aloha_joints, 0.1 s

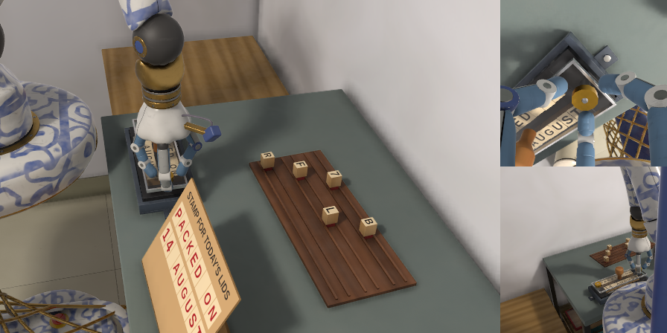R joints -17 25 -45 138 38 30 103, 338 -114 861, 0 1 -100, -95 -31 0, 37, tips 0 -26 146, 24 11 145, -22 16 146. Torso joints 526. Base. Camera 241 -929 1499, 23 76 -61, 96 -27 3
[-0.305, 0.430, -0.777, 2.414, 0.663, 0.515, 1.804, 0.26, 0.000, -0.026, 0.146, 0.024, 0.011, 0.145, -0.022, 0.016, 0.146, 0.526, 0.000, 0.000, 0.000]

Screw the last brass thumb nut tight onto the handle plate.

[-0.308, 0.428, -0.780, 2.414, 0.659, 0.517, 1.808, 0.31, 0.000, -0.029, 0.146, 0.027, 0.014, 0.146, -0.025, 0.016, 0.147, 0.526, 0.000, 0.000, 0.000]
